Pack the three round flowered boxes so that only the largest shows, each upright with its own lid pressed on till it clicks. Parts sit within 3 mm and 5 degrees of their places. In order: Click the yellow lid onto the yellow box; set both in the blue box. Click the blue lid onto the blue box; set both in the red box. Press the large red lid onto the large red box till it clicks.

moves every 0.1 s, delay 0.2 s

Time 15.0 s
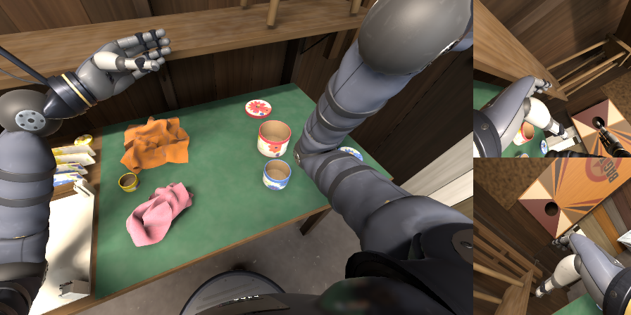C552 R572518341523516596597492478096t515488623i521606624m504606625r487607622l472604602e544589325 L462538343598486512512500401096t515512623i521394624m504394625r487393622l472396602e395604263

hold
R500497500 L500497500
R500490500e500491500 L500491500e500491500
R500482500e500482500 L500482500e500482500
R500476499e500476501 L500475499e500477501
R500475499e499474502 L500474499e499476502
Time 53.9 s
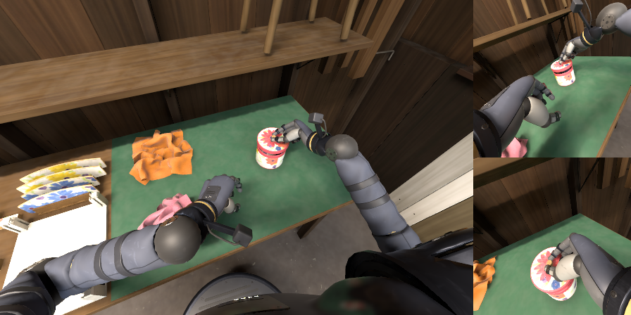C552 R531619366423560522528500596002t515534625i516558625m507545566r490542559l479540553e594620264 L499617310537590524487531406016t515475625i516431626m506457574r490460566l478461559e404613261

R500509500
R500509500
R500506500
hold
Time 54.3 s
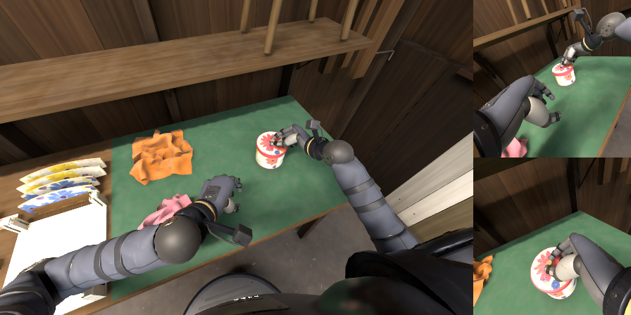C552 R531624366423560522528500596002t515534625i516558625m507545566r490542559l479540553e594620262 L499617310537590524487531406016t515475625i516431626m506457574r490460566l478461559e404613261

hold
R500502500
R500505500m500499501
R500507500t500507498i501493498
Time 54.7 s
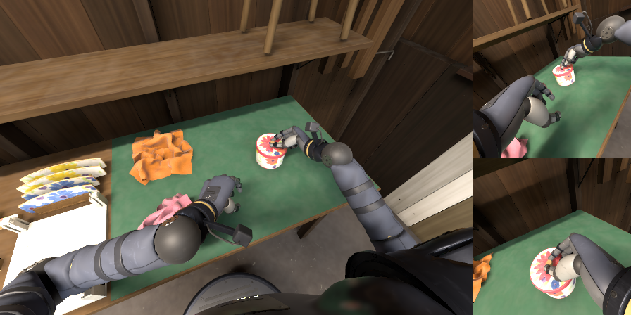C552 R531625367423560522528500596002t516534625i516559626m507545566r490542559l479540553e594620262 L499617310537590524487531406016t515475625i516431626m506457574r490460566l478461559e404613261

R500509500t499508497i501492497m500500499r500500499l500501499
R500510500t499509497i501491497m500501498r500501498
R499509500t498510497i501490497m500501497l500501498
R499503500t498511496i501489496r500501498
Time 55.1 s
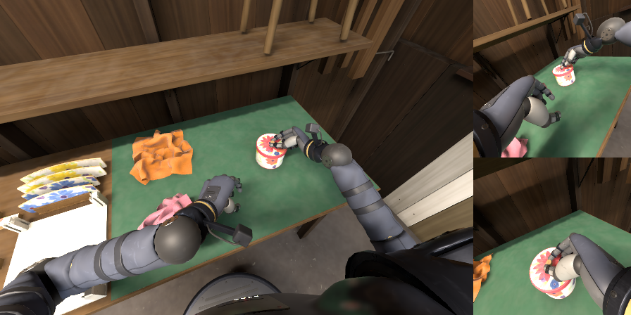C552 R531625367423559523528499596002t517534624i516558625m507544565r490542558l478541552e594620262 L499617310537590525487531406016t515475625i516431626m506457574r490460566l478461559e404613262

R499496500
R499490500
R500485500t500509498i502490497m500500499
R500488499t501508498i501492498
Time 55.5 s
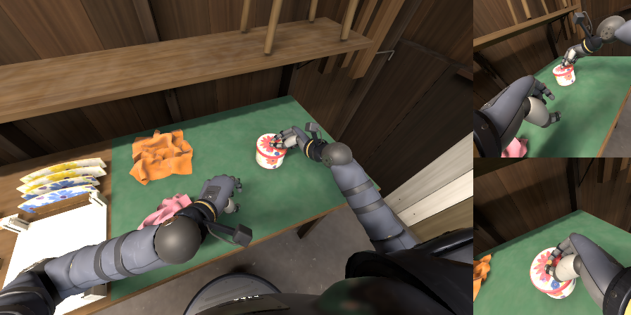C552 R531624366423560522528500596002t514535624i516558625m507545564r490543556l478542551e594620262 L499617310537590524487531406016t515475625i516431626m506457574r490460566l478461559e404613261

Rt502505499i501495499m499500500
R500498500m499500502r500499501l501500501
Rt501507498i501493497
Rt501508498i501491497m500500501
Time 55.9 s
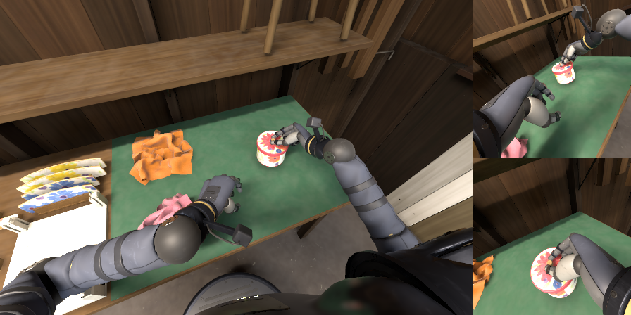C552 R531621366423560522528500596003t515534624i516559626m506545564r490543557l478542551e594620263 L499617310537590524487531406016t515475625i516431626m506457574r490460566l478461559e404613261

Rt501509498i501490497m500500499r500501499
Rt502510497i502490497l500500499
Rt502511496i502488496
Rm500500499
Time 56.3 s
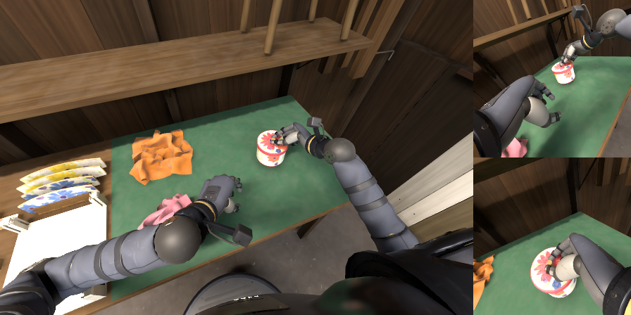C552 R531621366423560522528500596002t515534624i516558626m506545564r490543557l479541552e594620263 L499617310537590524487531406016t515475625i516431626m506457574r490460566l478461559e404613261

R500501500
R500504500r500500499
R500507500
R500507500
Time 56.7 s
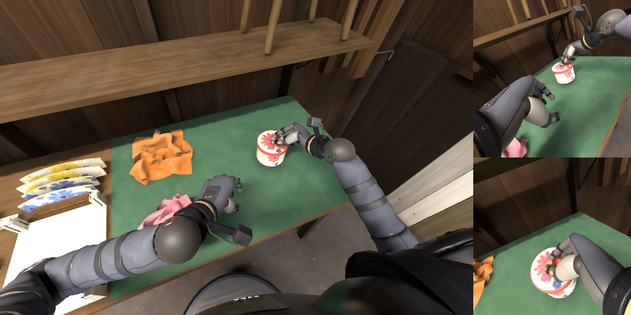C552 R531621367423560522528500596002t515535624i516558626m506545563r490543556l478541551e594620263 L499617310537590524487531406016t515475625i516431626m506457574r490460566l478461559e404613261

R500506499
R500506499
R500504500
R500502500
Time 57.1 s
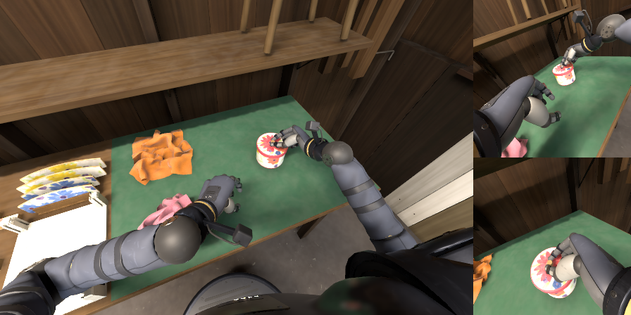C552 R531625366423560522528500596002t515535624i516558626m506545563r490543556l478541551e594620262 L499617310537590524487531406016t515475625i516431626m506457574r490460566l478461559e404613261

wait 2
R500499500t501505499i501494498
R500498500t499500500i500499500
Rt500499500i500501500
Rt500498500i499503500
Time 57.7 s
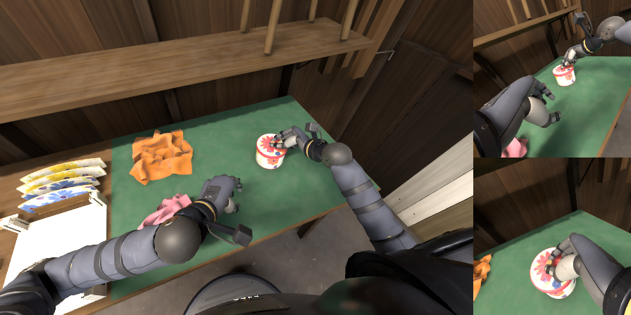C552 R531625367423560522528500596002t515534624i516558626m506545563r490543556l478541551e594620262 L499617310537590524487531406016t515475625i516431626m506457574r490460566l478461559e404613261

Rt501497500i500504500
R500498500t500492500i499509500m500500502r500499502l500499501
R500490500t500484500i500516500m500497504r500497503l501498505
R501480498t500481500i500519499m500499507r500498506l500499504
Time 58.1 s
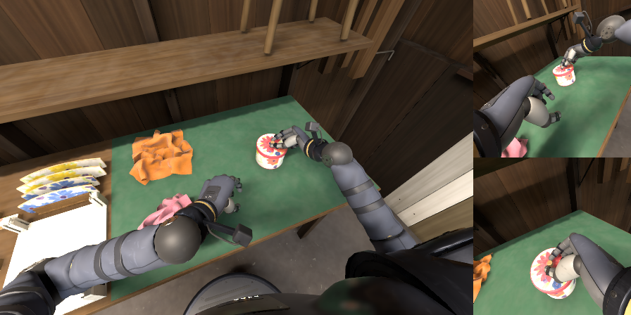C552 R531624367423560522528500596008t515531624i516562626m506545563r490543556l478541551e594620262 L499617310537590524487531406016t515475625i516431626m506457574r490460566l478461559e404613261

R506472491m500500506r500499504l500499503
R512468483i500507500m500501506l500500503
R518469474t500498500m500500504r500500502
R521472469m500500503r500500502l500500503
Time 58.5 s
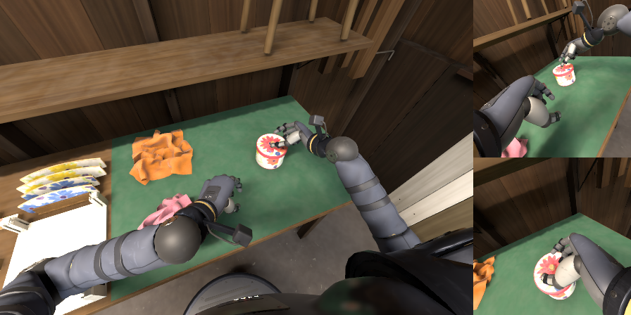C552 R533615364423560523528500596036t515512624i515582625m506543570r490540561l478539555e598618262 L499617310537590524487531406016t515475625i516431626m506457574r490460566l478461559e404613261

R522476468r500500502
R520479471r500500502
R515485478r500500502l501500501
R510490486r500500502
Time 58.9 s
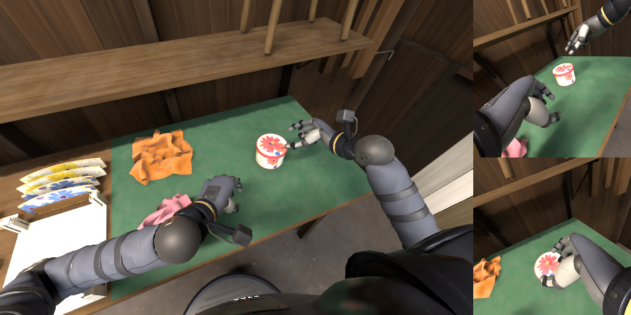C552 R541604351424560523528500596038t515511624i515583626m506543574r490540564l478539559e606612252 L499617310537590524487531406016t515475625i516431626m506457574r490460566l478461559e404613261

R505495493
hold
hold
hold
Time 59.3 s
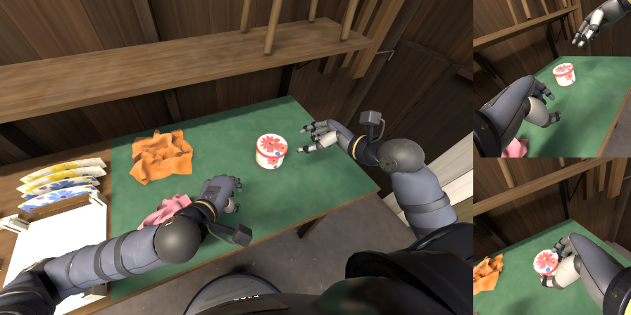C552 R545600346423560523528500596038t515511624i515583626m506543574r490540566l479539559e607611248 L499617310537590524487531406016t515475625i516431626m506457574r490460566l478461559e404613261

hold
hold
hold
hold
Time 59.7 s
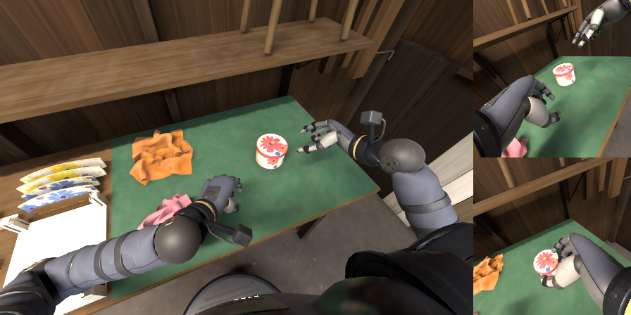C552 R545600346423560522528500596038t515511624i515583626m506543574r490540566l479539559e607611248 L499617310537590524487531406016t515475625i516431626m506457574r490460566l478461559e404613261

hold
hold
hold
